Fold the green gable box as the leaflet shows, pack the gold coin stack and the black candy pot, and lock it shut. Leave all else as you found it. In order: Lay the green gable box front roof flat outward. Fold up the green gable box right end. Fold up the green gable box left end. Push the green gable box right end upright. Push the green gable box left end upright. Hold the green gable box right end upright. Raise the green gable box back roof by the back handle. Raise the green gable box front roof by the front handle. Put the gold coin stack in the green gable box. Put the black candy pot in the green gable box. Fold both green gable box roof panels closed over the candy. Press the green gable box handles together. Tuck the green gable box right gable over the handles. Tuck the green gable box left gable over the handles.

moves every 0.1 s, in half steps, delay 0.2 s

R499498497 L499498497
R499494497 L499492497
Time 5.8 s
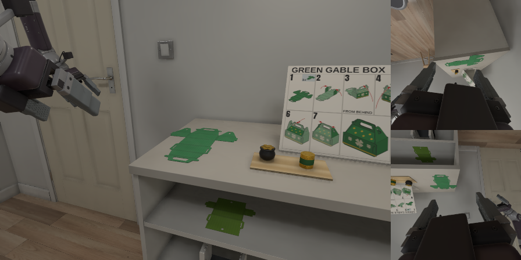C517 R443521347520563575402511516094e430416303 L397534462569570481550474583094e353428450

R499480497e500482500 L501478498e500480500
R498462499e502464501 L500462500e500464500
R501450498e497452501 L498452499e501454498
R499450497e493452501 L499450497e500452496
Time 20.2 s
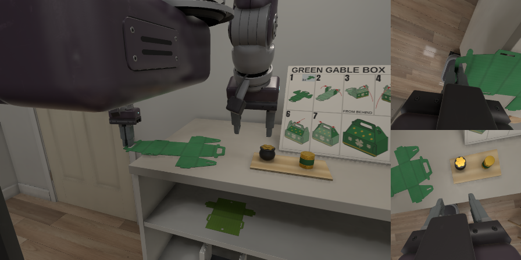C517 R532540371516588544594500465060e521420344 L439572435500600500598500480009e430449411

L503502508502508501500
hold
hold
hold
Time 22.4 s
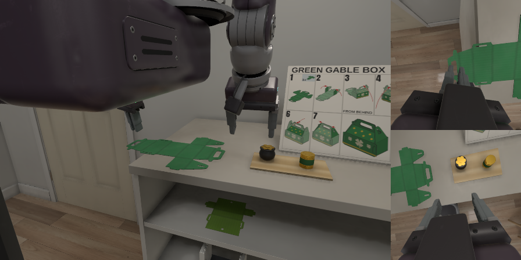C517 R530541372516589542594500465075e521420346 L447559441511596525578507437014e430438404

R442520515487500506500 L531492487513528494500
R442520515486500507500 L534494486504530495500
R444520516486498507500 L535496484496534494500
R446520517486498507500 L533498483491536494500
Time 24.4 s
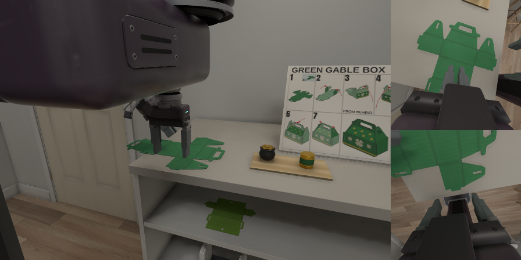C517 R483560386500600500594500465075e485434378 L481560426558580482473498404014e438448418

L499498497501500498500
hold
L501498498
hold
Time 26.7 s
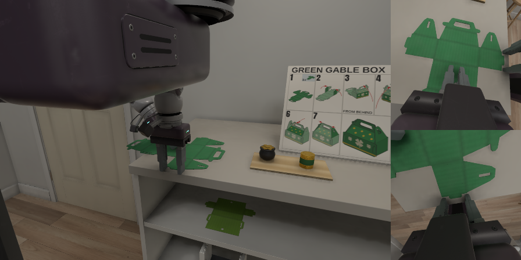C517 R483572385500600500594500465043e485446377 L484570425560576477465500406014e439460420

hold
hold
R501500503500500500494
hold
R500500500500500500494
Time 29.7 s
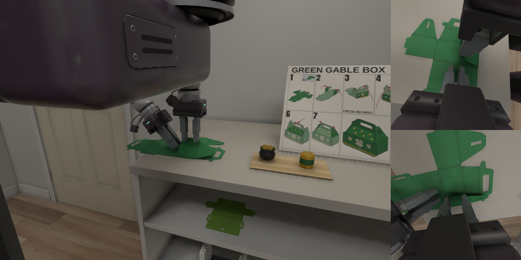C517 R495563417500600499593500465029e495438397 L484570425561576477465500406014e439460420

hold
hold
hold
hold
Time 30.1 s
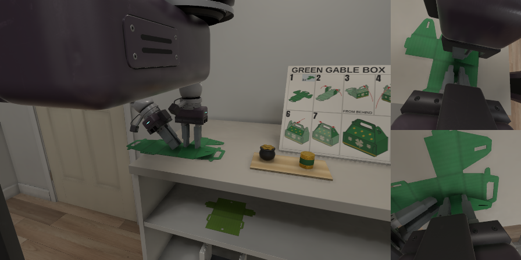C517 R496568419500600500593500464029e496445398 L484570425561576478465500406014e439460420

hold
hold
R499502497
hold
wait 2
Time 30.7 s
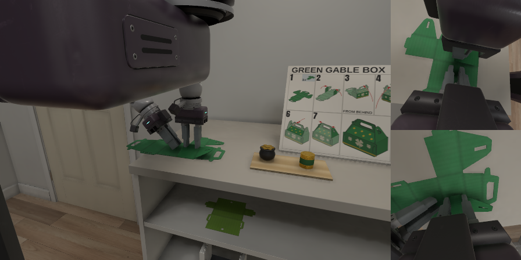C517 R496568419500600500593500464029e496445398 L484570425561576478465500406014e439460420

hold
hold
hold
hold
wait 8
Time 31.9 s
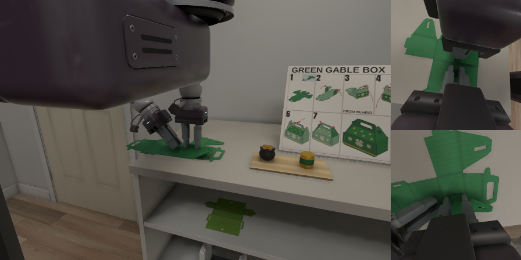C517 R496568419500600500593500464029e496445398 L484570425561576477465500406014e439460420

hold
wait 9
R494476487
R491452475
R483446461
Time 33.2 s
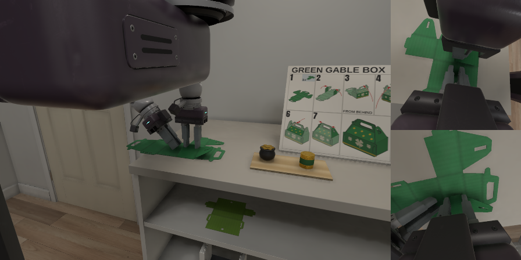C517 R496568419500600500593500464029e496445398 L484570425561576477465500406014e439460420

R481454451
R482466449
R482476449
R484488459
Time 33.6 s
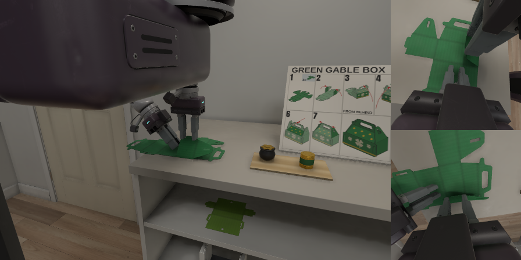C517 R493558413500600501593500464029e494433395 L483570425560576477465500406014e439460420

R489496470
R492500477
R494500483
R496502488
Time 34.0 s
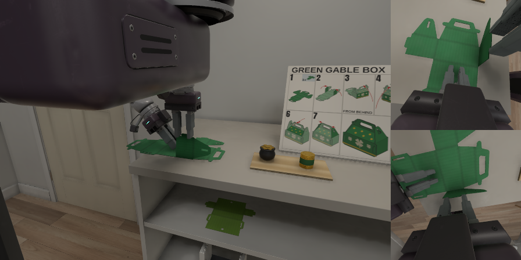C517 R490554405500600501593500464029e491429392 L483570425560576477465500406014e439460420

hold
hold
hold
hold
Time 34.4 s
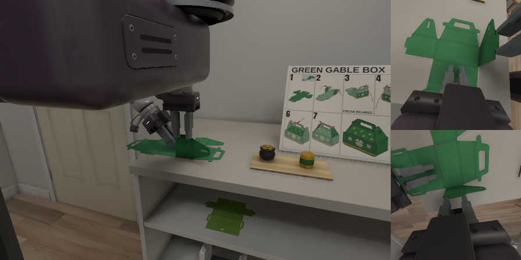C517 R490554403500600500593500464029e491428392 L483570425560576477465500406014e439460420

R500502496
R498502495
hold
hold
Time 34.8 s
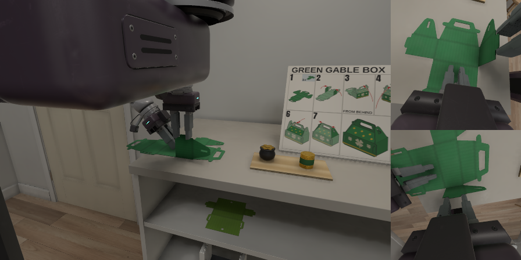C517 R490554403500600500593500464029e491428392 L483570425560576477465500406014e439460420

hold
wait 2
R499502497500500500514
hold
hold
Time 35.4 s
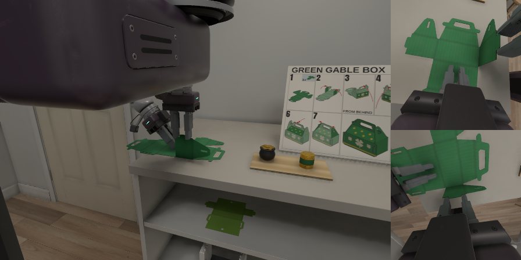C517 R489554402500600500593500464029e490428392 L483570425560576477465500406014e439460420

hold
R500492500
R500478500
R508464518503500497527
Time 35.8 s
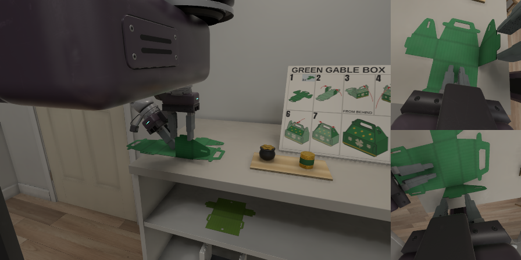C517 R489554402500600500593500464043e490428392 L483570425560576477465500406014e439460420

R522456548510500496500
R533462578516500493500
R538474597518500492500
R542486605518500492500
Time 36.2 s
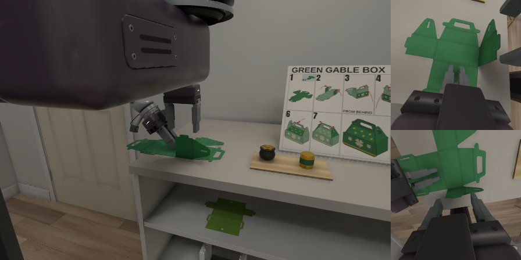C517 R491548407501600504593500464070e492423389 L483570425561576477465500406014e439460420

R542490610518500492500
R542496610518500492500
R543502608518500492500
R540520598520500493500
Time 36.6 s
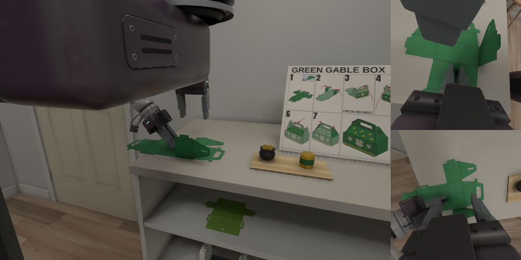C517 R500544429506599516593500464070e496425390 L483570425560576477465500406014e439460420

R532546582520500493500
R521562556518500492500
R511562526516500493500
R503542508
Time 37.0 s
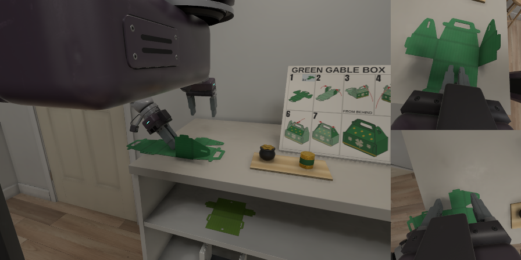C517 R507549449511595528593500464070e499436395 L483570425560576477465500406014e439460420

R500518500
R498504499503500499500
hold
hold
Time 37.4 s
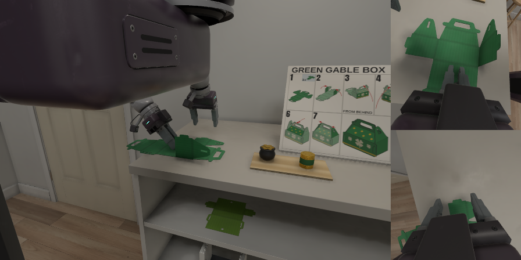C517 R509559453513593534593500464070e499447395 L483570425560576477465500406014e439460420

hold
hold
R498518499500500500473
R496538499
R497548497
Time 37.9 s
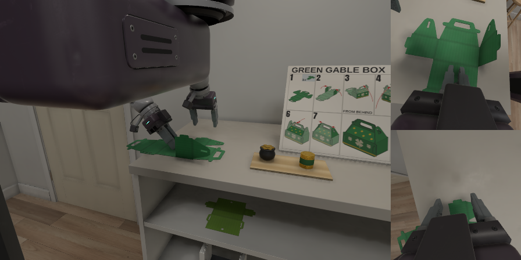C517 R509559453514593535593500464070e499447395 L483570425560576477465500406014e439460420

R499544497
R498530499
R498516499
R499510497
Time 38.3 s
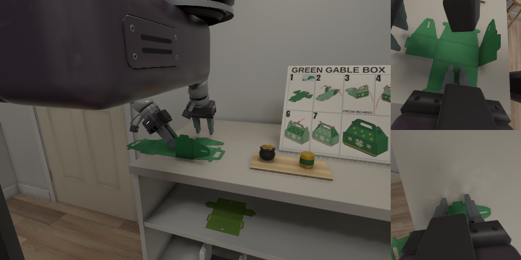C517 R508568453514593535593499464043e499456395 L483570425560576477465500406014e439460420

R501508498
R501506498
hold
hold
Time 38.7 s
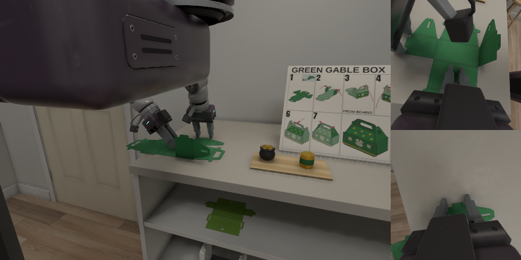C517 R508571453514593535593500464043e499459395 L483570425560576477465500406014e439460420

R499502497
hold
R500500496500500500494
hold
R500500496500500500494
